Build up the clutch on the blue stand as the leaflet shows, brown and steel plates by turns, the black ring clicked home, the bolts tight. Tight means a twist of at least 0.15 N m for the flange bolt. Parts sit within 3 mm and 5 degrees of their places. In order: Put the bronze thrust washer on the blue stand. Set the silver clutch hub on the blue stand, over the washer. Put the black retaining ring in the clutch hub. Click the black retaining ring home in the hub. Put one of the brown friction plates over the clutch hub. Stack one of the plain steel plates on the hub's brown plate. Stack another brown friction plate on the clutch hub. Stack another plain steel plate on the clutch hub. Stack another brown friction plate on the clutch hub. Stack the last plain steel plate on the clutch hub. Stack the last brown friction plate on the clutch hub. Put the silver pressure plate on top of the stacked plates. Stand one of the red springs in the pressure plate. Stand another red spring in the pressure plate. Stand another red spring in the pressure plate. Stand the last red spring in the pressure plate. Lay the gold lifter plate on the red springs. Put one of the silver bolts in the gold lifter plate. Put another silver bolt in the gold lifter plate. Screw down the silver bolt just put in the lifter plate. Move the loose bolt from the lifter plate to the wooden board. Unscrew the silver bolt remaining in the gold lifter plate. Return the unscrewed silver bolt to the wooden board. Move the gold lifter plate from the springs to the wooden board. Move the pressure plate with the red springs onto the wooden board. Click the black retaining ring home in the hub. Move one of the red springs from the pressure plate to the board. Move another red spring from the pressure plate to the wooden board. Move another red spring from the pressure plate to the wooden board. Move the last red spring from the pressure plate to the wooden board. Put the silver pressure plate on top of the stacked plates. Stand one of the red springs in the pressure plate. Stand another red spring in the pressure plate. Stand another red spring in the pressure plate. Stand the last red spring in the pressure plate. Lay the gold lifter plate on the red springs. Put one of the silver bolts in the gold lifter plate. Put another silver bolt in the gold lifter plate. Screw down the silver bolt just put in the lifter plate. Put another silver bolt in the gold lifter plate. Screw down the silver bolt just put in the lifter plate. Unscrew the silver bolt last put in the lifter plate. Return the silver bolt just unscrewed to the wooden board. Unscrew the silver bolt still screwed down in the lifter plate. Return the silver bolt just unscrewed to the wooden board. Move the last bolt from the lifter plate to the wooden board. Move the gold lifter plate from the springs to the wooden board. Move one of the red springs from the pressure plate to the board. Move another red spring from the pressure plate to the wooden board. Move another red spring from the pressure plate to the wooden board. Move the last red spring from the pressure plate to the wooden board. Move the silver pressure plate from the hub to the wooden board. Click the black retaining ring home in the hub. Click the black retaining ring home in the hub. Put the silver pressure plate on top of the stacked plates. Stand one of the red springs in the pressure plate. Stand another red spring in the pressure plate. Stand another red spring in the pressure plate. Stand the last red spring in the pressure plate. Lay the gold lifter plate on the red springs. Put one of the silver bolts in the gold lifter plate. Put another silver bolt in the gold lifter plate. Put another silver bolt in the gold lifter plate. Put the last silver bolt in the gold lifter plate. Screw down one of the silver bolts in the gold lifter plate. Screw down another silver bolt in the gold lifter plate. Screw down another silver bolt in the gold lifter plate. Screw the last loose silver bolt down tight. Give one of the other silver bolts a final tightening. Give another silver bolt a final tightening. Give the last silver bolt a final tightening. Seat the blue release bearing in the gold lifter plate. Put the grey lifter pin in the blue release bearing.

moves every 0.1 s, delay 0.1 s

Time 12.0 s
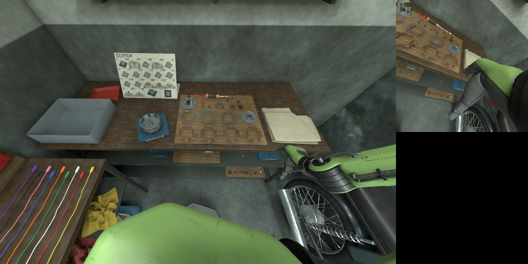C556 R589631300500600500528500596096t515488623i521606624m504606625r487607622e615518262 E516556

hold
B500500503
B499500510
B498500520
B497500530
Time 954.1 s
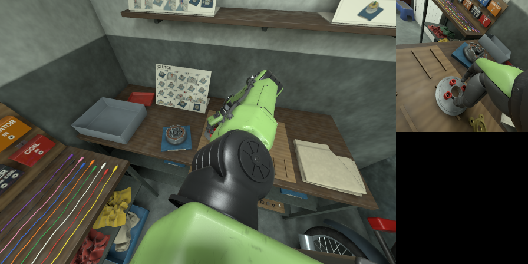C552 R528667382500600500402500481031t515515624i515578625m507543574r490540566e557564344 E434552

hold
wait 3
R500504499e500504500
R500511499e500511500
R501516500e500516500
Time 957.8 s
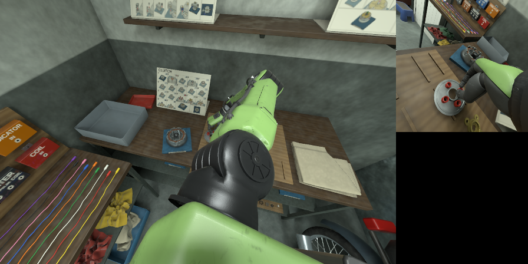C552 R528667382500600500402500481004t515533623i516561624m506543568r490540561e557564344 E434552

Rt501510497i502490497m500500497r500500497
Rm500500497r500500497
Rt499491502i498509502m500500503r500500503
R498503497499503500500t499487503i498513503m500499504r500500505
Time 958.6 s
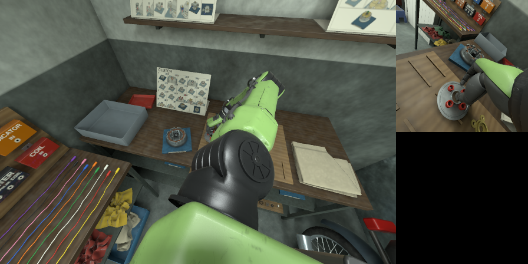C552 R526670379500600495400499492013t515527624i515567626m506543573r490540566e558565343 E434552

R496506493497508500500
R498505495499506500500
R499503497
R500501498500501500500
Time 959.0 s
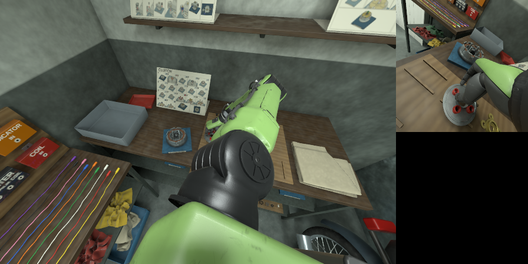C552 R525673376499600491400499503014t515527624i515567626m506543574r490540566e560567342 E434552

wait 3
R500500500
hold
hold
R500505499502502499500
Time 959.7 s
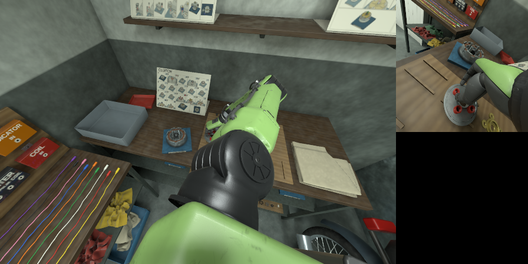C552 R525673375499600491400499503014t515527624i515567626m506543574r490540566e561567342 E434552

R500510499504503499500
R500510498504502499500
R500508499504502500500
R500506499503502500500
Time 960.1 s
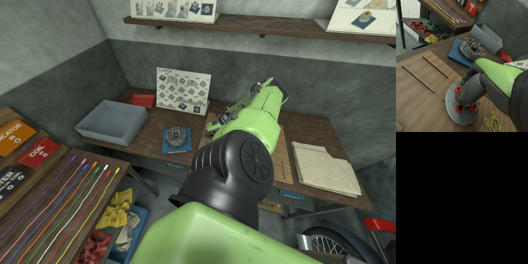C552 R525676375500600496400500506014t515527624i515567626m506543574r490540566e562568340 E434552

R500504499503501500500
hold
R500500500
hold
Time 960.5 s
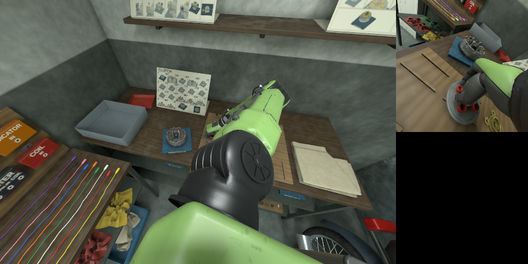C552 R525678375500600499400500508014t515527624i515567626m506543574r490540566e564570339 E434552

Rt500504500i500494500
hold
Rt500504500i501494500
Rt500503500i501494500
Rt500503500i501494500
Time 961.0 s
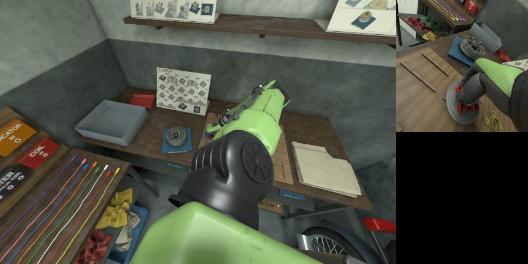C552 R525678375500600499400500508007t515530624i515562626m506543574r490540566e564570339 E434552

Rt499500500i500498499
Rt500505499i500495498m500500499r500500498
Rm500500497r500500497
Rt501507498i501494498
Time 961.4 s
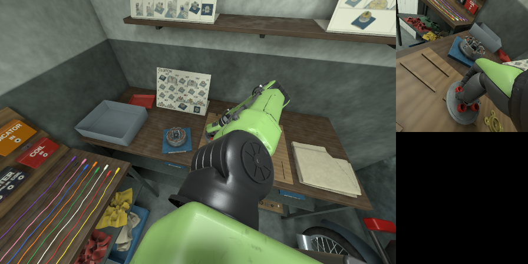C552 R525678375500600499400500508006t515530624i516559626m506543574r490540566e564570339 E434552

Rm500500497r500500497
Rm500500497r500500497
Rm500500497
Rm500500497r500501498
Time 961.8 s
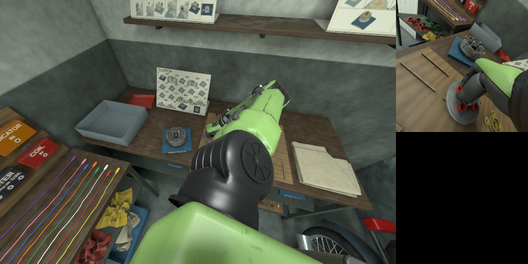C552 R525678375500600499400500508005t515531624i516559625m507544570r490540562e564570339 E434552

R500497500499499500500
R500493500497496500500
R501488501496493500500
R504484501494491501500
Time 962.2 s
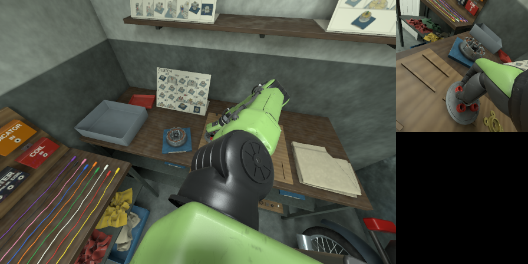C552 R525677375500600497400500505005t515531624i516559625m507544568r490541560e563569340 E434552

R516484500494491502500
R533486499495492502500
R545493496497495501500
R549503491500498500500
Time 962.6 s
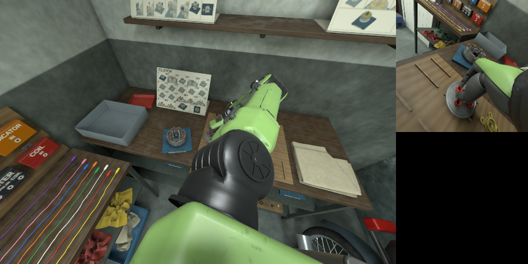C552 R533670375498599490400498492005t515531624i516559625m507544568r490541560e562567341 E434552

R546511489503501499500
R541514490506504498500
R532514492506505499500
R523512493504504499500
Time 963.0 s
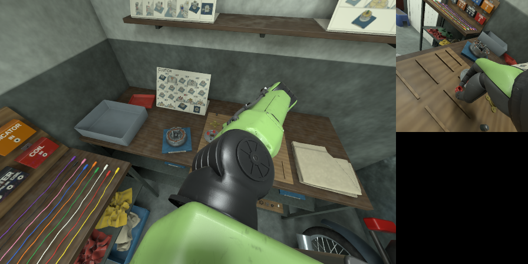C552 R552673371499600494400499493005t515531624i516559625m507544568r490541560e568571335 E434552

R516508495503503499500
R510505497502502499500
R505503498
hold
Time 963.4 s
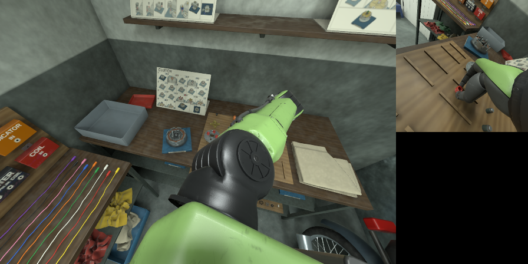C552 R560677369500600498400500498005t515531624i516559625m507544568r490541560e572574331 E434552

hold
hold
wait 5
R500501500
R500502500
